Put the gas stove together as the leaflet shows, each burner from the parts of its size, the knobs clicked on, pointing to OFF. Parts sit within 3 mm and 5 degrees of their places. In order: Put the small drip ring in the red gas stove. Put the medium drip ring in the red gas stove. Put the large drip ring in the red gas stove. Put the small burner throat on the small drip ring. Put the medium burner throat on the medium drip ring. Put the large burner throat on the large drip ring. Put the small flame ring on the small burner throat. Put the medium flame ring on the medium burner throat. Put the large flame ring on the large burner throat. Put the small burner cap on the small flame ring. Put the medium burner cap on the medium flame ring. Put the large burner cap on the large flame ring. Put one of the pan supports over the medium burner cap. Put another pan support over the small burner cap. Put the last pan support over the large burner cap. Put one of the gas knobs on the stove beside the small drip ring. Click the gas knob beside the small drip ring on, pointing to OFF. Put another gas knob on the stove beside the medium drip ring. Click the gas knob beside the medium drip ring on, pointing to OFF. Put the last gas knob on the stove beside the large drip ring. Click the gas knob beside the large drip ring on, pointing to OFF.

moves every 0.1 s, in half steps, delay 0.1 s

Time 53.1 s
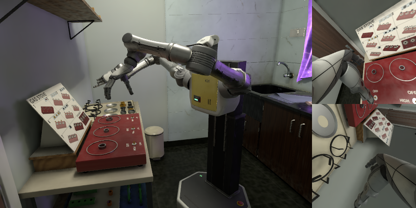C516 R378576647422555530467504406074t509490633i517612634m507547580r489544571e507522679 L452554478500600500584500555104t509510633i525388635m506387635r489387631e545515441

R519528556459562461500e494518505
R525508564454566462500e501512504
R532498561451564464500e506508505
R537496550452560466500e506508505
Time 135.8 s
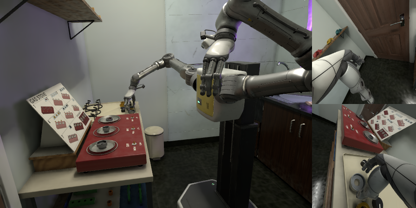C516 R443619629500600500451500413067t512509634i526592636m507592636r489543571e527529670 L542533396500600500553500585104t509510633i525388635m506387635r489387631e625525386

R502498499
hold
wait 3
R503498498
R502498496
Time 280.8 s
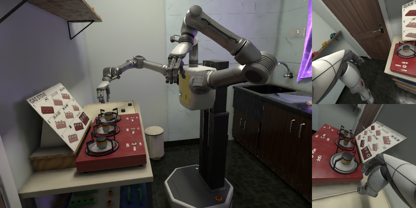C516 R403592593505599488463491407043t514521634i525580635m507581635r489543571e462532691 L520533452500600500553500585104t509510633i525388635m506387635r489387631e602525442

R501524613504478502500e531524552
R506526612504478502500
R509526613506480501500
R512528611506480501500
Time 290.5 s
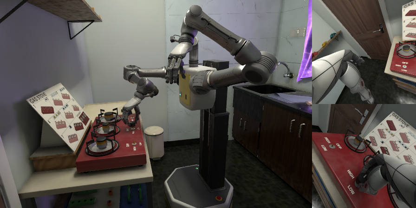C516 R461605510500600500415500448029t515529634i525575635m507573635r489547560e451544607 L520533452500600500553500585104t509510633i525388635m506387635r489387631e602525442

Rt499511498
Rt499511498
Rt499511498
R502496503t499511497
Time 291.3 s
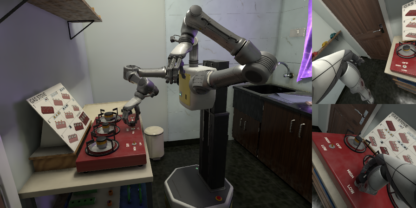C516 R461605511497600498415497447029t515529634i525575635m507573635r489547560e451544608 L520533452500600500553500585104t509510633i525388635m506387635r489387631e602525442

R511504512489500516500t498511497e500506500
R512508509489500516500t498511497e500510497
R509510506490500517500t498511497e501512494
R505510504491500514500t498511497
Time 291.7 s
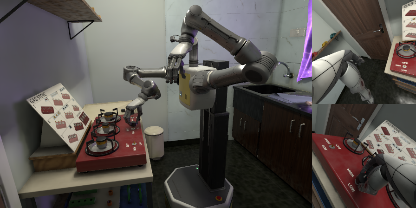C516 R462606512484598490417481448029t515529634i525575635m507573635r489547560e450546609 L520533452500600500553500585104t509510633i525388635m506387635r489387631e602524442

R501504502t498511497
R496502501502500496500t498511498
R494502499508500487500t498511498
R496504498511500482500t498511497
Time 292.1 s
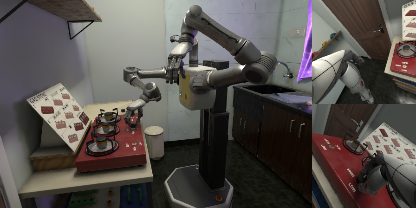C516 R462607511486599491416484448029t515529634i525575635m507573635r489547560e450547609 L520533452500600500553500585104t509510633i525388635m506387635r489387631e602525442

R496504498513500481500t498511497i500495499
R497504500511500482500t498511497
R498504501508500487500t498511497
R500504503504500492500t498511497
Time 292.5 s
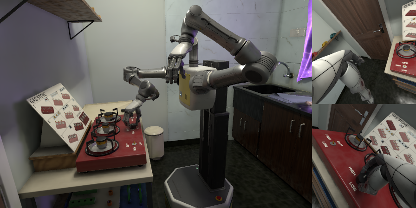C516 R461609511499600499415499447029t515529634i526575635m507573635r489547560e450547608 L520533452500600500553500585104t509510633i525388635m506387635r489387631e602525442

R501502502t498511497
Rt498511497
Rt498511498
Rt498511498
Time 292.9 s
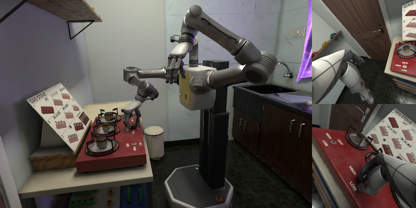C516 R461609511500600500415500447029t515529634i526575635m507573635r489547560e450547608 L520533452500600500553500585104t509510633i525388635m506387635r489387631e602525442

Rt499505499i499497500m500498500
R501500502t500500499i500500501m500499500
Ri500501500m500501500
Rt500499500
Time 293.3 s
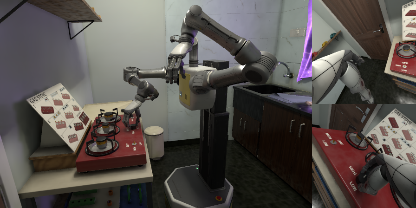C516 R461610511500600500415500447031t515528634i526576636m507574635r489547560e450547608 L520533452500600500553500585104t509510633i525388635m506387635r489387631e602525442

R502494503i500501499m500501500
R502480503t500499500i500502500m500502500e502484499
R502470503t499496500i500505500m500505500e503474498
R501470502t499495500i500504500m500505500r500498505e503478498
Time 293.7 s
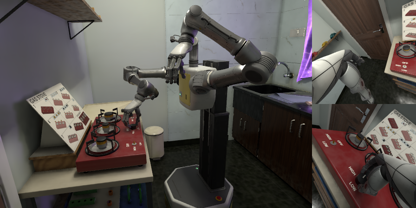C516 R461607511500600500415500447035t515526634i526578636m507577635r489547560e451544608 L520533452500600500553500585104t509510633i525388635m506387635r489387631e602525442

R501478502i500502500
Rr500499506
R501494504t500499500r500499506
Rt500499500i499500500r500499505
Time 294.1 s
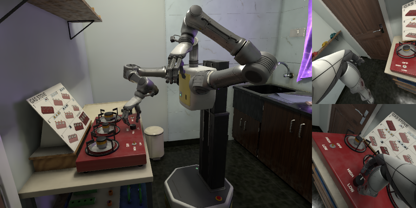C516 R461604511500600500415500447042t514522634i526580636m507580635r489545568e451542609 L520533452500600500553500585104t509510633i525388635m506387635r489387631e602525442

Rr500498504
Rr500499502
hold
R509498506
R524498512
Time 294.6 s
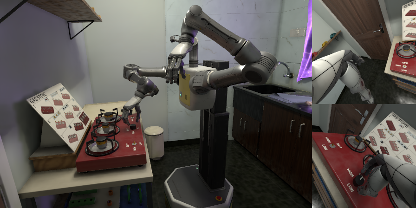C516 R462604511500600500415500447043t514522634i525581636m507580635r489543571e451542609 L520533452500600500553500585104t509510633i525388635m506387635r489387631e602525442

R530500517
R529502519
R519504513
R509510506
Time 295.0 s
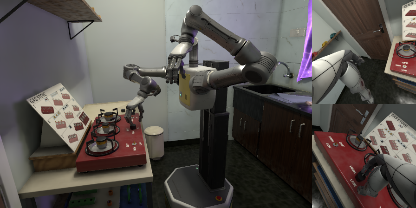C516 R466604514500600500415500447043t514521634i525581636m507580635r489543571e450543609 L520533452500600500553500585104t509510633i525388635m506387635r489387631e602525442

R504514502
R501514502
R502520503
R502526503
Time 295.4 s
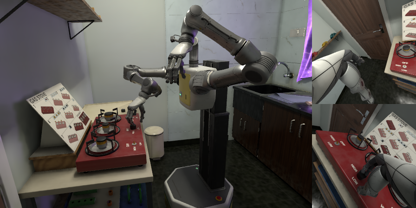C516 R467605514499600499415499447042t514521634i525580635m507580635r489543571e450544609 L520533452499600500553500585104t509510633i525388635m506387635r489387631e602525442

R502528503i501501500m500501501
Ri501501501
Rm500502502
hold
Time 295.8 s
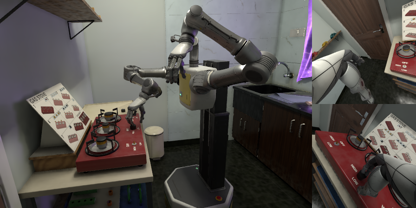C516 R467606514498600498415497447041t514521634i525579635m507579634r489543571e450545609 L520533452500600500553500585104t509510633i525388635m506387635r489387631e602525442

hold
R504508505m500503503
R502494503i501503501
R488490494i501502501m499503502
R477490485e504486492
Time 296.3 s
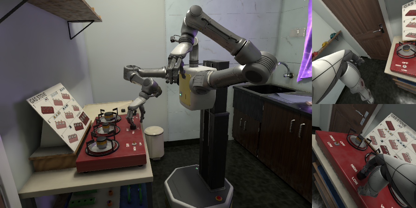C516 R467605514499600499415499447043t514521634i526581636m507580636r489543571e450544609 L520533452500600500553500585104t509510633i525388635m506387635r489387631e602525442

R473494483i500499500e504492489
R477498485m500499499
R485508493m501498499
R494516499
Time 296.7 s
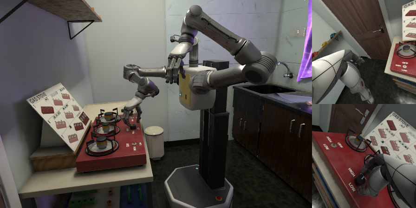C516 R461605510500600500415500447043t514521634i526581636m506581636r489543571e451543608 L520533452499600500553500585104t509510633i525388635m506387635r489387631e602525442

R500522503
R501522502
R501516502
R502510503
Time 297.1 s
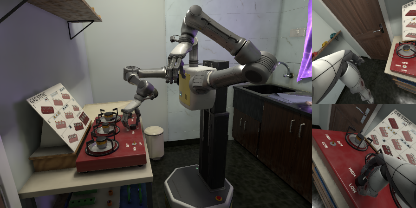C516 R461610510500600500415500447043t514521634i526580636m507580636r489543571e451547607 L520533452500600500553500585104t509510633i525388635m506387635r489387631e602525442

hold
hold
hold
Rt500503500i500495499m500495499
Rt501505500i500493499m500494499
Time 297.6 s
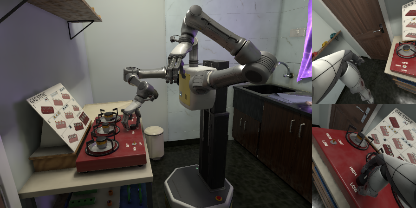C516 R461610510500600500415500447043t514521634i526580636m507580636r489543571e451547607 L520533452500600500553500585104t509510633i525388635m506387635r489387631e602525442

Rm500494500
Rt501504500i500496500m500495500
Rt500499500i500496500m500495500
Rm500495500
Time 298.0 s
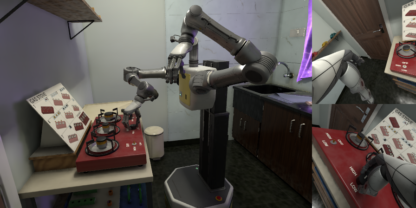C516 R461610510500600500415500447032t514525634i526573635m507573635r489543571e451547607 L520533452500600500553500585104t509510633i525388635m506387635r489387631e602525442

Ri500496500m499500500
Ri499496501m500501500
Rt500502500i499501500m500498499
Rt501506499i499499499m500496499r500500499
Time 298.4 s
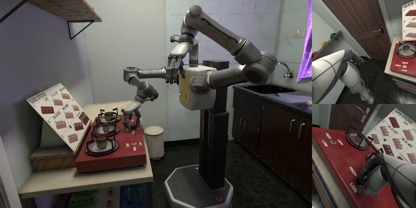C516 R461610510500600500415500447032t514523634i526571636m507572636r489543571e451547607 L520533452500600500553500585104t509510633i525388635m506387635r489387631e602525442

R502496503r500500497
R501490502m500496499
R501488502i500497500r500500497
R501486502m500495499r500501497
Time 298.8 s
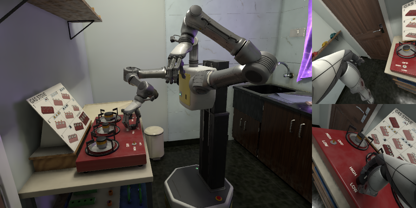C516 R461610510500600500415500447031t514524634i525571635m507571636r489543568e451547607 L520533452500600500553500585104t509510633i525388635m506387635r489387631e602525442

R502488503m500496499
R502490503
hold
hold
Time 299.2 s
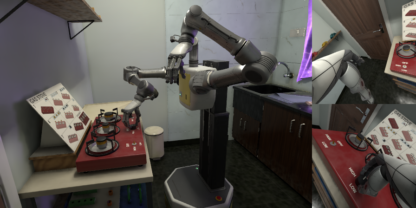C516 R461608510500600500415500447030t514524634i526571636m507571636r489544566e451546608 L520533452500600500553500585104t509510633i525388635m506387635r489387631e602525442

hold
R502476503t500502500i500499500m500498499
R502456503t500499500i500499500m500499500
R510436503i500501500m500501500e506454498
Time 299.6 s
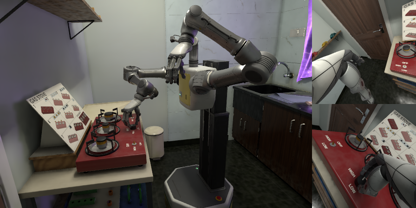C516 R461603510500600500415500447029t514525634i526570636m507570636r489544566e451544608 L520533452500600500553500585104t509510633i525388635m506387635r489387631e602525442

R519430506t499496500i500506500m500507500r500500502
R535438507t499494500i500510500m500510500r500499504
R544456510t499493500i500510500m500510500r500499504
R546472508t499496500m500506500r500499503
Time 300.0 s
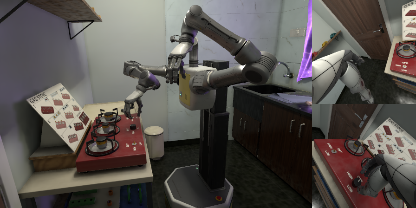C516 R467593511500600500415500447043t513519634i526579636m507580636r489543569e452535607 L520533452500600500553500585104t509510633i525388635m506387635r489387631e602525442

R540484508t500499500r500500502
R526492505t500502500
hold
hold
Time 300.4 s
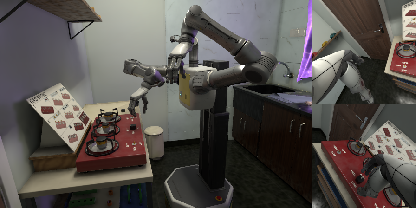C516 R472591512500600500415500447046t513519634i526582636m507582636r489543571e453534606 L520533452500600500553500585104t509510633i525388635m506387635r489387631e602525442

hold
B500503500
B499510500
B497521500
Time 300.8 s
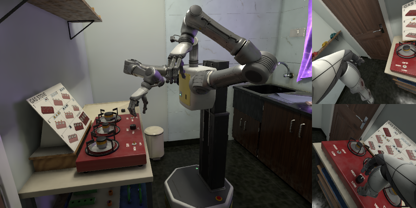C516 R472591510500600500415500447046t514520634i526582636m507582636r489543571e454534604 L520532451500600500553500585104t509510633i525388635m506387635r489387631e602525440

B495533500
B493543501
B492551501
B492556501
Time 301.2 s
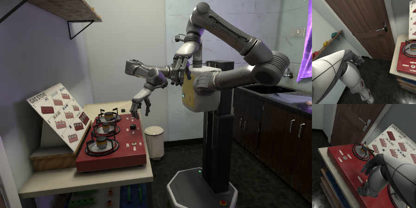C516 R479591495500600500415500447046t514520634i526582636m507582636r489543571e460534589 L527533435500600500553500585104t509510633i525388635m506387635r489387631e609525425

B492559501
B491559501
B492557501
B493553501
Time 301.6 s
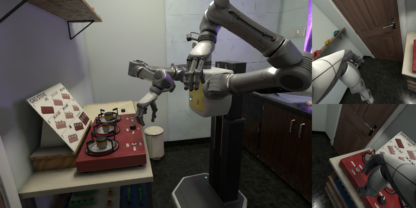C516 R488591472500600500415500447046t514520634i526582636m507582636r489543571e468534566 L536533412500600500553500585104t509510633i525388635m506387635r489387631e618525403

B494545501
R499498506 B494536500
B496525500
B498514500
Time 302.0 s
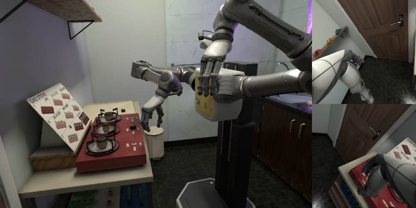C516 R494591456500600500415500447046t514520634i526582636m507582636r489543571e474533552 L542533397499600501553500585104t509510633i525388635m506387635r489387631e623524388

hold
hold
hold
hold
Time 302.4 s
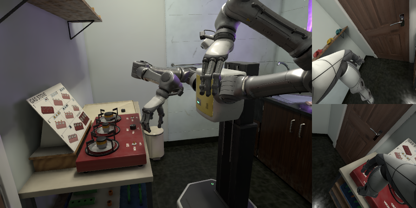C516 R493591457500600500415500447046t514520634i526582636m507582636r489543571e474534551 L542533398500600500553500585104t509510633i525388635m506387635r489387631e624525387

hold
hold
hold
hold
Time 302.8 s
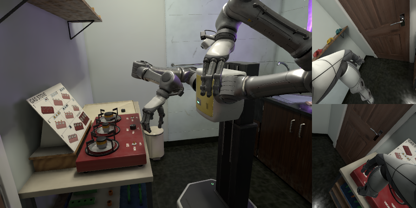C516 R494591456500600500416500447046t514520634i526582636m507582636r489543571e475533550 L542533397500600500553500585104t509510633i525388635m506387635r489387631e624525387

R498478507t500502500i500498499m500498499
R495462514t500505499i500496499m500497499
R478464538500502500500t500501500i500499500m500499500
R457478566500506500500
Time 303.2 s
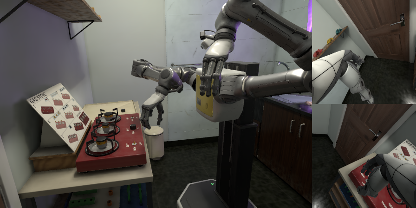C516 R491585461500600500415500447041t514522634i526580635m507580635r489543571e474531554 L542533397499600500553500585104t509510633i525388635m506387635r489387631e624525387

R440490587500512500500
R434496593500518500500e479500590
R436500595500522500500e487496584
R437500593500524500500
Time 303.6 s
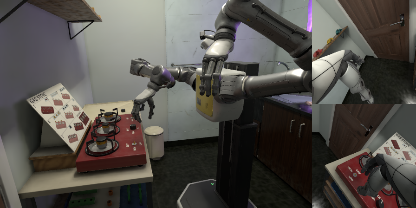C516 R479585477500600499410500457043t514521634i526580636m507581635r489543571e469531573 L542533397500600500553500585104t509510633i525388635m506387635r489387631e624525387

R439500592503524500500
R437502593503526500500
R437504596500526500500
R441506598500526500500e506502585
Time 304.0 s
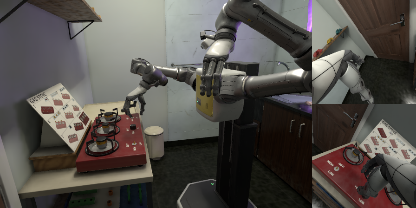C516 R466585496500600499404500473043t514521634i526580636m507581635r489543571e469532591 L542533397499600500553500585104t509510633i525388635m506387635r489387631e624525387

R442504600501524502500 L502498503
R446502599503524500500
R450504601502526499500
R451504603500526500500
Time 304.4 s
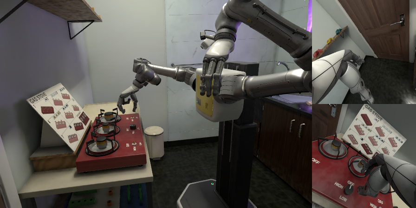C516 R454586516500600500400500491043t514521634i526580636m507581636r489543571e471533609 L542533397500600500553500585104t509510633i525388635m506387635r489387631e625525387

R455504605501524502500e525502581
R459502607501524502500e530498577
R462502607500526500500e533498575
R465504608500526500500
